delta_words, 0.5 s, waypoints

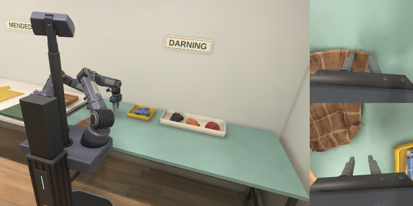R -273 718 1491, 0 100 0, 43 0 90, 36. L -494 847 1591, 0 100 1, 47 0 88, 36. Base. Camera 861, 3 40 92, 100 -8 0

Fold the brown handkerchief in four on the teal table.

R right 0 L left 3 down 2 near 5 tipaway 0 close 7 B500500500
